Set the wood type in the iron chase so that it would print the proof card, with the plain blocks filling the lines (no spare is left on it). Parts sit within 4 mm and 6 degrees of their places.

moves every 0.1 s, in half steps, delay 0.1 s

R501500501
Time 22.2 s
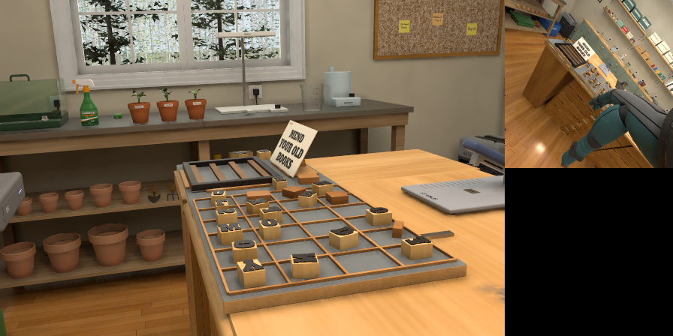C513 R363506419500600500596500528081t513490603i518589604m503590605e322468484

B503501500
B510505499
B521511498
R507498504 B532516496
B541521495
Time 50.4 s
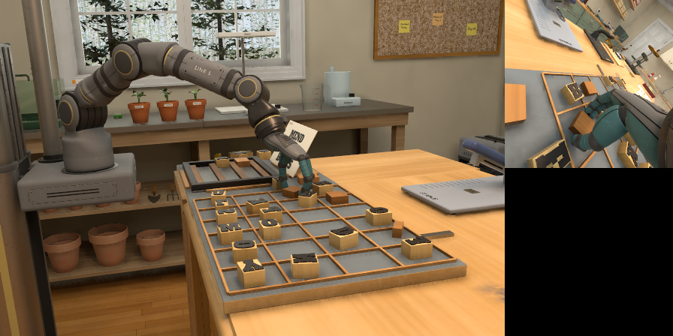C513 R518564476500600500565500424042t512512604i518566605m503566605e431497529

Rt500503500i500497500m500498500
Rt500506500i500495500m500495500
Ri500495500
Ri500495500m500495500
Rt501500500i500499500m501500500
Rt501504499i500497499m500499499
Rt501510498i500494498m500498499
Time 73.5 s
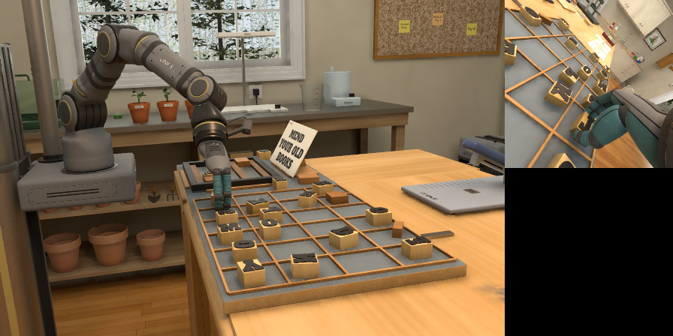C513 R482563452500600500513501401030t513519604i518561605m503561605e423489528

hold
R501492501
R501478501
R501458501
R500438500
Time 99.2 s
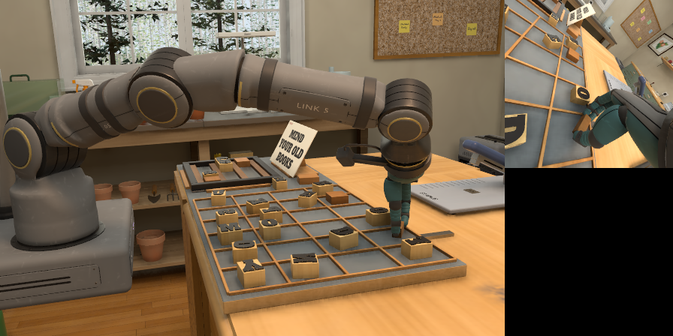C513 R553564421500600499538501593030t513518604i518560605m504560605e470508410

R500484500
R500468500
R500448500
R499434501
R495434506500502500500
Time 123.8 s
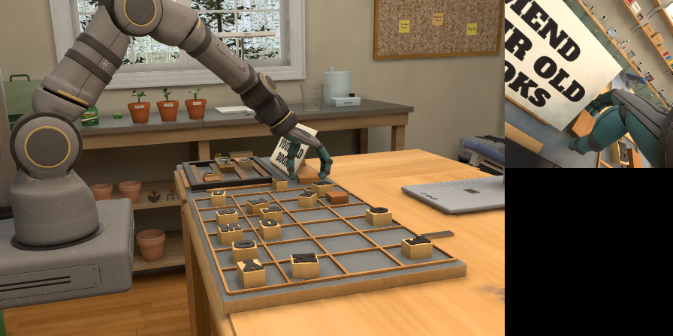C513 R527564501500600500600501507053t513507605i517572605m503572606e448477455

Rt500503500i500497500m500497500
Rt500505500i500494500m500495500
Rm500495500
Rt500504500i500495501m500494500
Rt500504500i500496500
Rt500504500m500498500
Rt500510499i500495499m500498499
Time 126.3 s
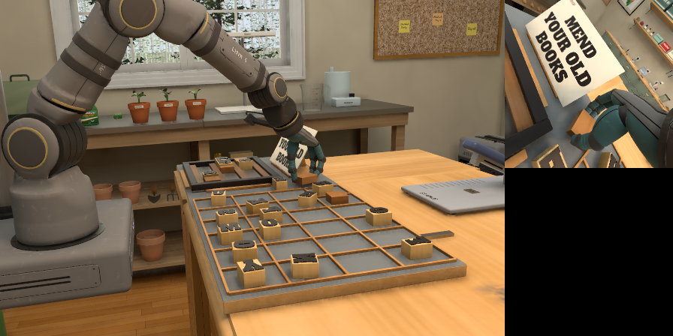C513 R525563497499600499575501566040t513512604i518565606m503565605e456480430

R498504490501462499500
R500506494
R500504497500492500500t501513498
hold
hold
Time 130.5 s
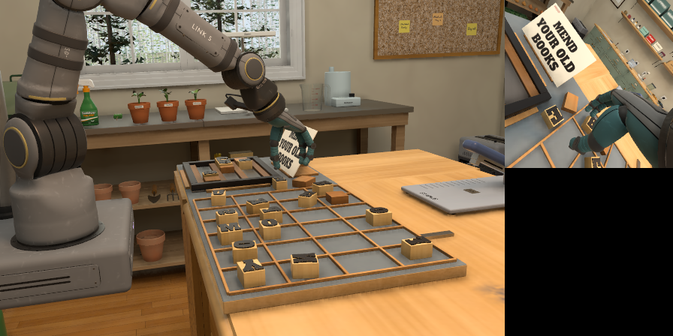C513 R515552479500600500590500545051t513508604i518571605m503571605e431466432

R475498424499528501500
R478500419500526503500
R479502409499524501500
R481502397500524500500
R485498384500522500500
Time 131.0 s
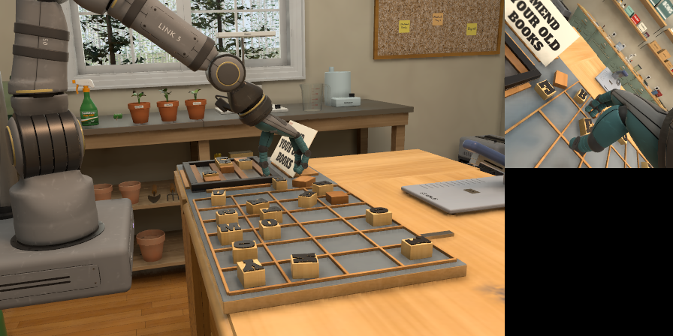C513 R510552462500600500596500527051t513508604i518571605m503571605e419464442

R489496372500522500500
R494498357500520500500
R498500347500520500500
R505500334500518500500
R509502321499518501500
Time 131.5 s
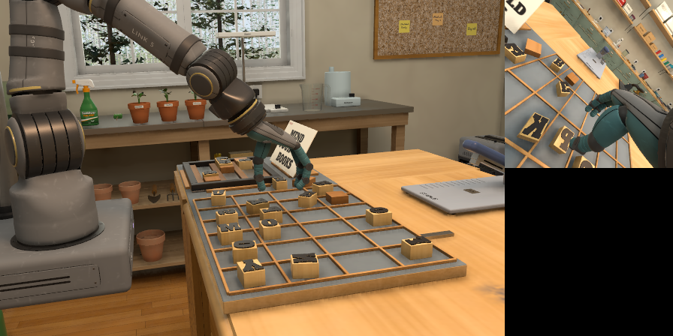C513 R509552437500600500599500513051t513508604i518571605m503571605e417464442

R516508311499516501500
R517516313499514501500
R518526335500510500500
R515530371499508499500e531524414
R509528421e519520439
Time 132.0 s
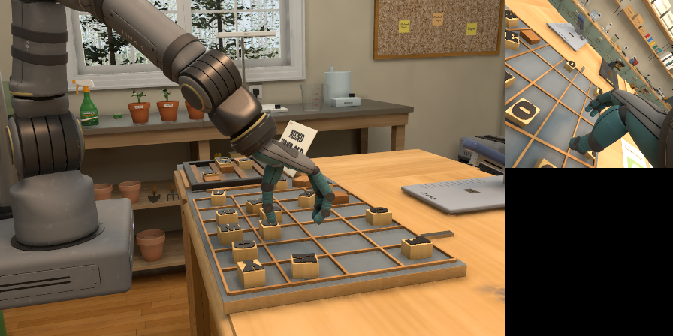C513 R512554400499600501600501502051t513508604i518571605m503571605e426466425

R506522459
hold
R503506497
hold
hold
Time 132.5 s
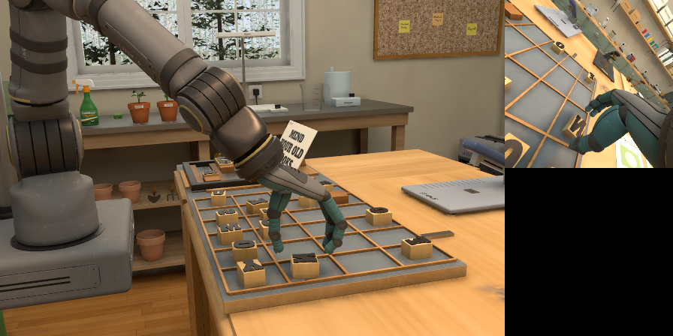C513 R513558390500600500600500500051t513508604i518571605m503571605e428468417

hold
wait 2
R501510501t500504500i500496500m500496500
R503520503500502503500i500498500m500499500
R503528503t500509500i500495500m500497500
R501528501t500501500i500499500m500499500
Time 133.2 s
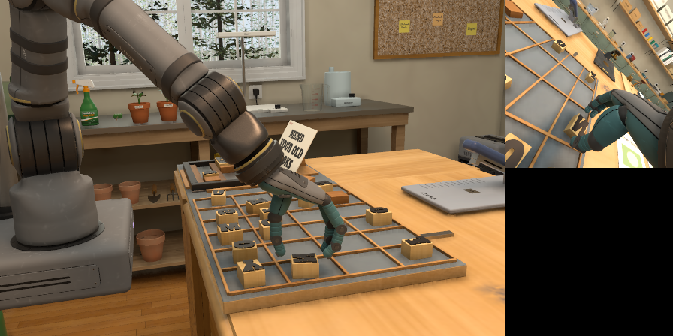C513 R513560390500600500600500500046t513510604i518568605m503569605e429469416

R501520501t500505500i500496500m500497500
Rt500498500i500500499m500498500
Rt500499500i500500499
Ri500501500
R500500500
hold
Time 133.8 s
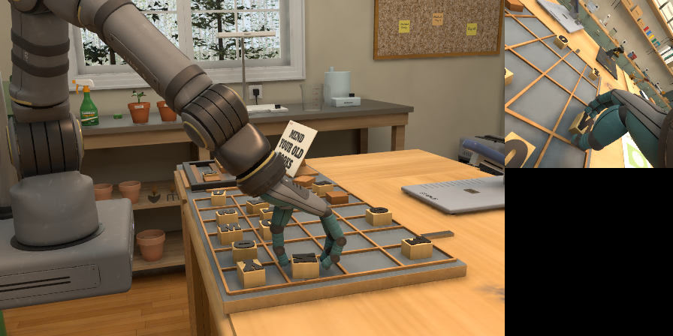C513 R513563390499600500600501500042t513512605i518567605m503567606e430470414

Rt500505500i500495500m500495500
hold
Rt500505500i500495500m500494500
Rt500504500i500495500m500495500
Ri500498500m500499500
Rt501508498i500496499m500498499
Rt501513497i500493498m500497498
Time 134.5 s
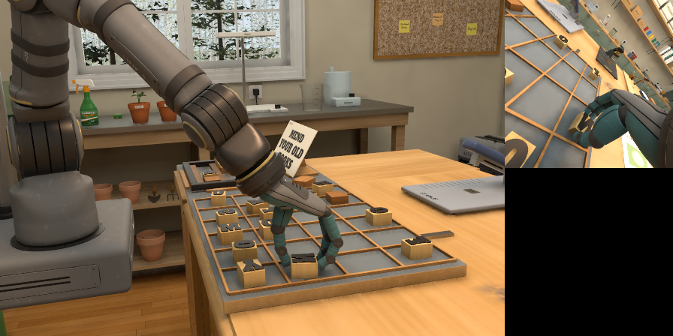C513 R513563390499600500600501500032t513516605i518561605m503561606e430470414

Rt501513497m500496498
Rt501513497i499491498m500494498
hold
hold
Rm500495499
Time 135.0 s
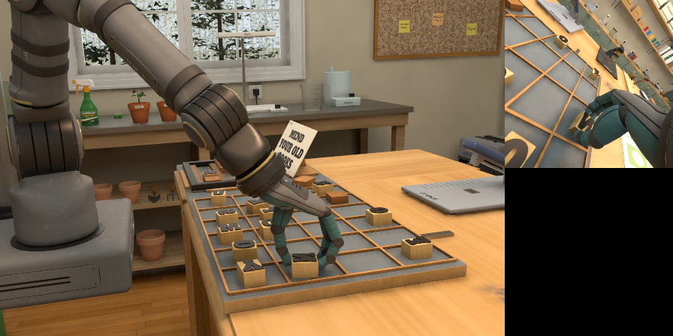C513 R513563390499600500600501500030t513519604i517560605m503560605e430470414

R501492501
R501478501
R501458501
R500440500
R501434501
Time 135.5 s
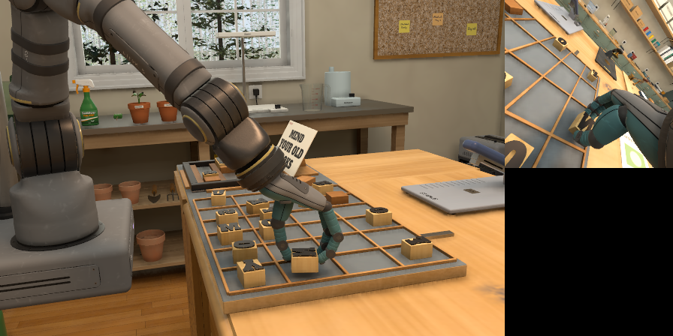C513 R513559390499600500600501500029t513518604i517560605m503560605e429468417

R503438508
R506454528500498500500
R512474555t500513498
R518490586500496503500
R522498614500494503500
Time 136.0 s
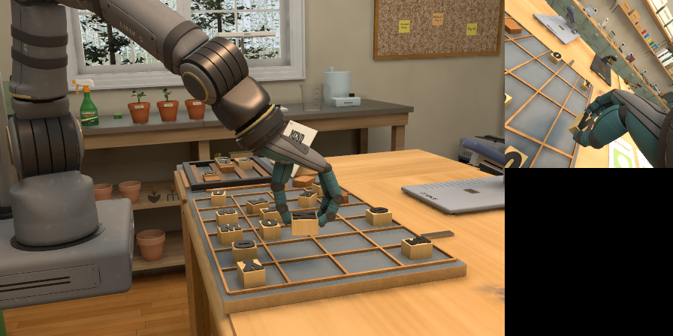C513 R514549394499600500600501500030t513518604i517560605m503560605e426466423

R524500629500494503500
R522500639500494503500
R521500641500494503500
R518500644502492504500
R514500642502492504500
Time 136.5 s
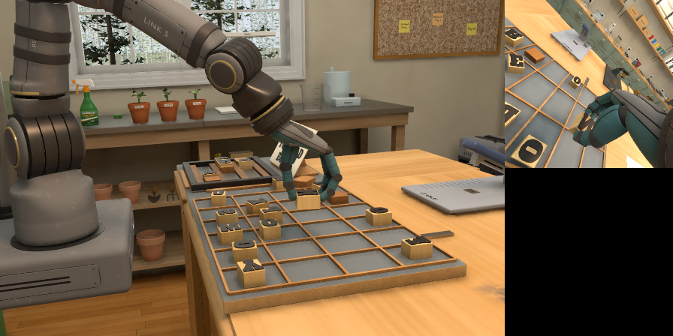C513 R518549420497600499600503504030t513518605i517560605m503560605e425465431

R510500641502494504500
R506500640500494503500
R498500639500494503500t500513497i500492499
R493500639500494503500
R486500638502494504500
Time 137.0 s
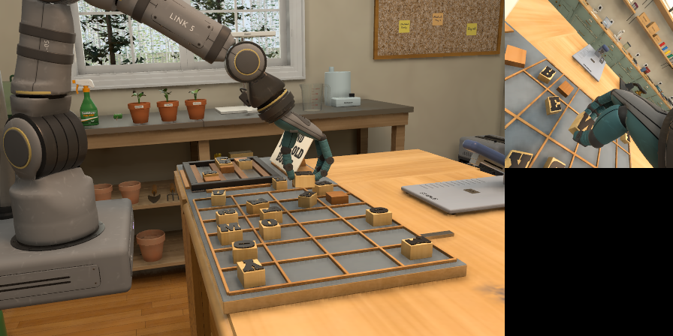C513 R519549449494600499599506509030t512518605i517560605m503560605e427465435

R481500636502494504500
R477500635502494504500
R471500635500494503500
R466500635500494503500
R459500634500494503500e530510520
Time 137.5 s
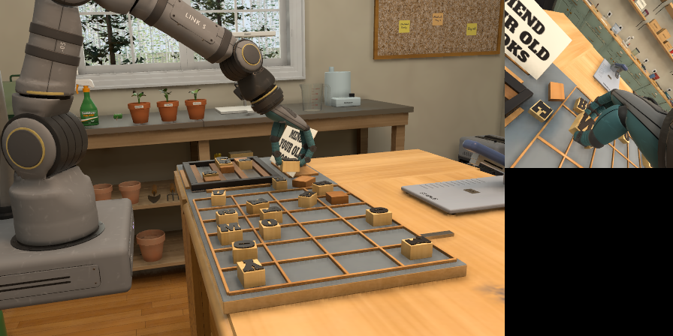C513 R515549477492600499599508514030t512518605i517560605m503561605e431466439

R454500633502494504500
R451498630502494504500
R446498630502494504500
R444502629500494503500
R441508626500494503500
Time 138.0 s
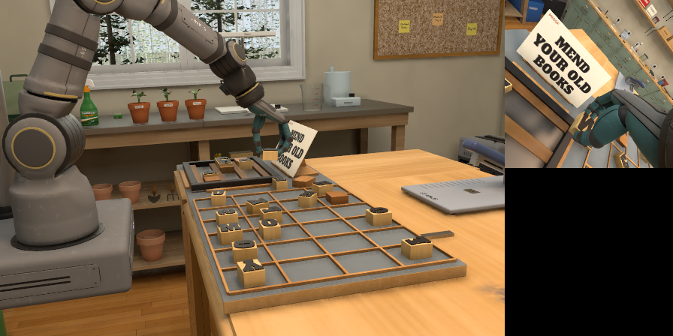C513 R504549508489599498598511518030t512518605i517560605m503561605e439469446

R448516613500494503500
R456524593
R469526565
R481524537501498501500
R491516516
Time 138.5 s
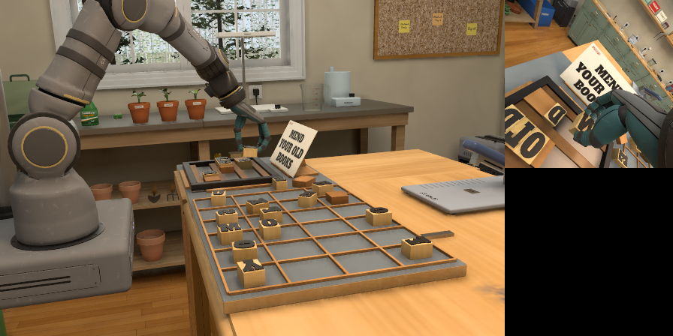C513 R495553527488599497597513521030t512518605i517560605m503561605e444474455

hold
hold
hold
hold
hold
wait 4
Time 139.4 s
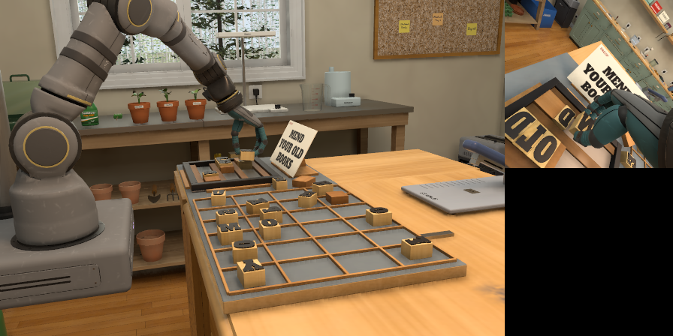C513 R493555530487599498597513522030t512518605i517560605m503561605e445475456

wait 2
R503504497501502501500
R504508496503502503500
R504518496
R501526496504500501500
R500526497
R501522499
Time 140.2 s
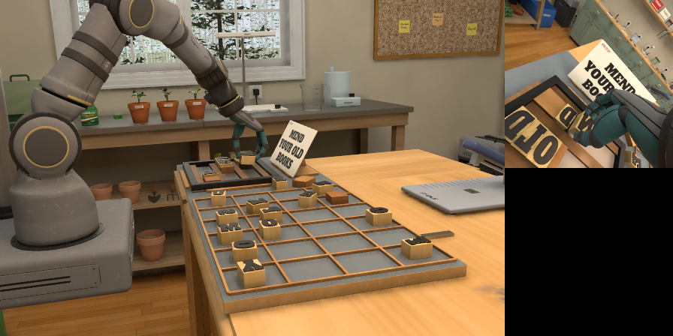C513 R494558529486599499597514521030t512518605i517560605m503561605e445475456

R504512498
R506508500
R503506500501500493500m501496499
R497506500501500487500
R494506500504500481500
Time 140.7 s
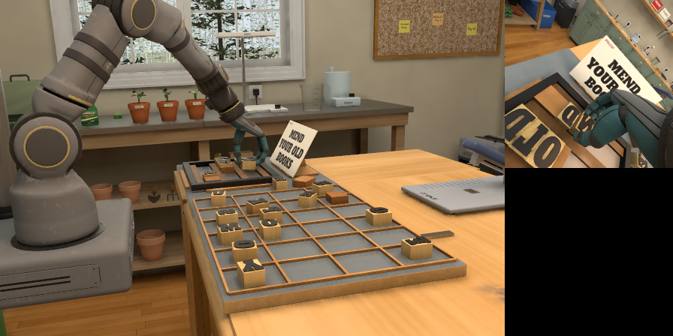C513 R494561529489599500597511522030t512518605i517560605m504560605e445476457

R493506502504500481500
R494504500504500487500
hold
hold
R501500499501500499500
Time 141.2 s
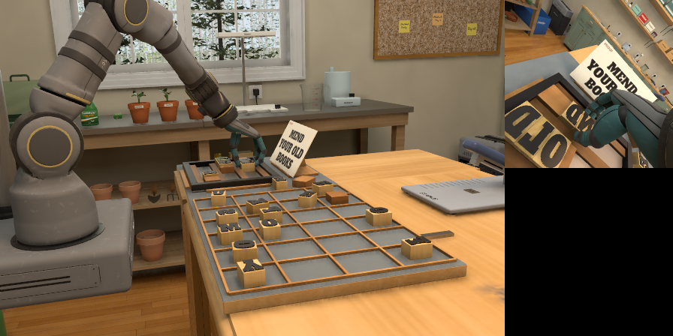C513 R493562530498600502598502522030t512518605i518560605m504561605e443475458

hold
hold
hold
Rt501510498i500494499m500497500
Rt500503500i500498500m500499500
Rt500499500i500501500m500501500
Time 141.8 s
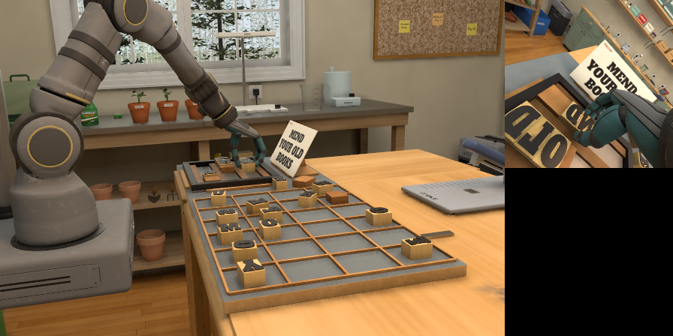C513 R493562530498600502598501522030t512518605i518560606m504561606e442474458

Rt500499500i500501500
Rt500498500i500502500m500502500
Rt500498500i500502500m500503500
Rt500497500i500503500m500503500
Rm500502500
Rt501498500
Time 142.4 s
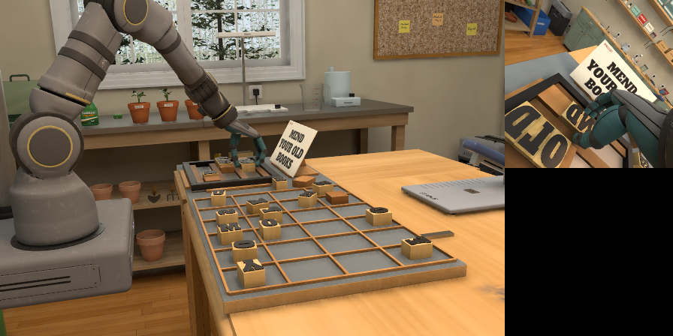C513 R493562530498600503598501522037t512515605i518564606m504565606e442474458

Rt501500500
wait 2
R500496497
R500490497
R500480497
R503466497500502500500
R507456493500504500500
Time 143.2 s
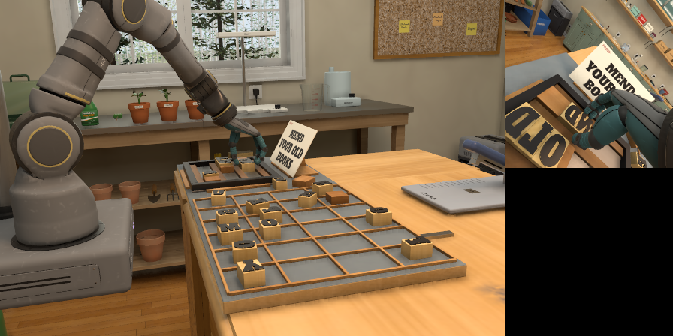C513 R493560530498600503598501522038t512514605i518565606m504565606e442474458

R521456478500514500500
R537464461500526500500e500494483
R558478436497544500500
R575488417497558500500
R588496404496568499500
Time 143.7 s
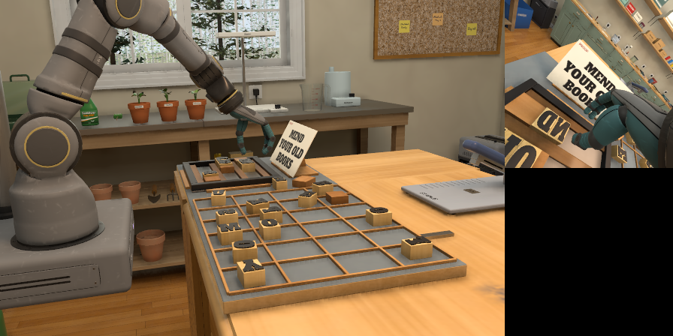C513 R500553523498600502600501505038t512514605i518565606m504565606e441472455

R593500398499570499500
R593506398497570500500
R589510400497568500500
R577518413496560499500
R560524433496548499500
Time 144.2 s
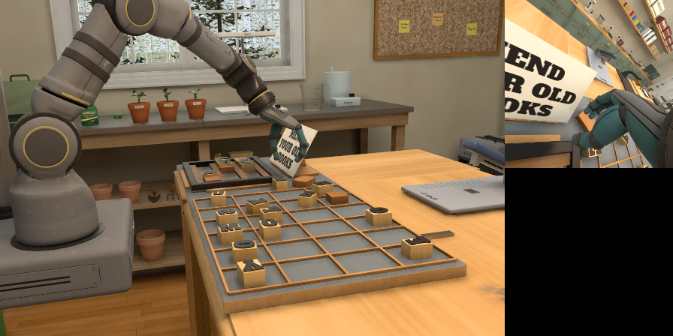C513 R520554501499600501588501453038t512514605i518565606m504565606e448477455

R538524456499530499500
R522520477
hold
R503504497500502500500
hold
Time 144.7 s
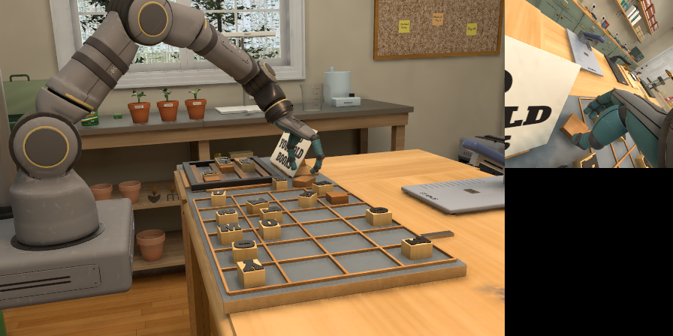C513 R525558495500600500581500442038t512514605i518565606m504565606e452480457

hold
hold
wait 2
R500512497t500498500i500502500m500502500
R501524496499498499500
R501534496
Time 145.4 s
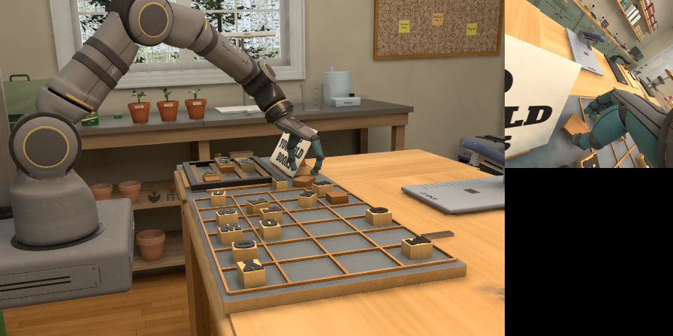C513 R525559495500600500581500441041t512513605i518566606m504566606e452480457

R500534497
R500524497
R500512497
hold
hold
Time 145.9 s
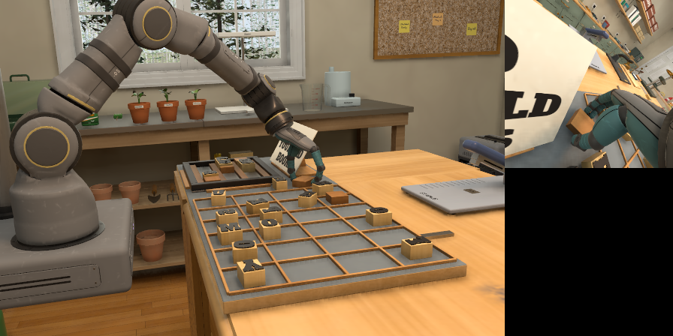C513 R525564495500600499581499442042t512512605i518566606m504567606e453482458

hold
Rt500506500i500495500m500494500
hold
Ri500494500m500494500
Rt500502499i500498499m500499499
Rt501507499i500495499m500498499
Rt501512497i500493498m500496498
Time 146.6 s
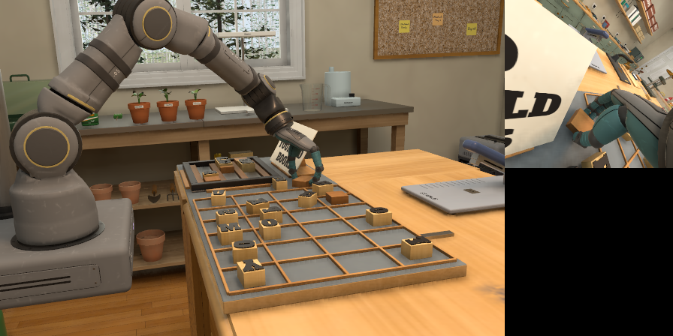C513 R525564495500600499581499442032t512517605i518561606m504561606e453482458

Rt501514497i500491498m500495499
hold
Rm500495499
hold
Rt501513497
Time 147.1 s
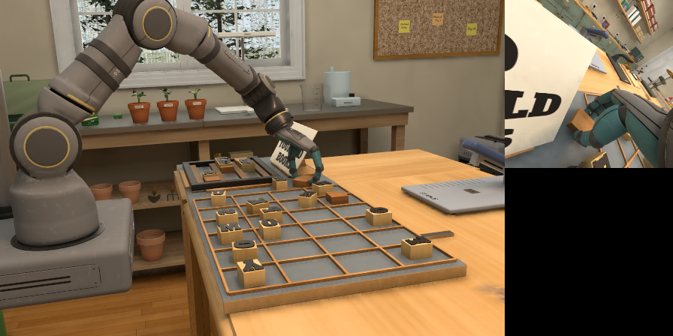C513 R525564495500600499581499442030t512519604i518560605m504561605e453482458

hold
R501492499
R501482499
R501464499
R501448499e490486485
R499440499501498501500
R493446502501494501500
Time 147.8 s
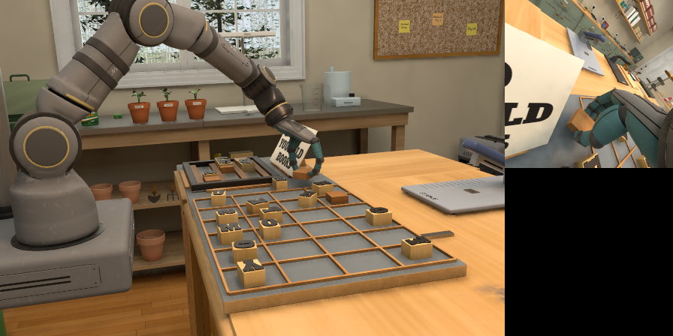C513 R525557495500600499581500442030t512519604i518560605m504561605e452480456

R482460508503484503500
R464478515503466503500
R444490524503448506500
R426496532503430508500
R415500538503420511500
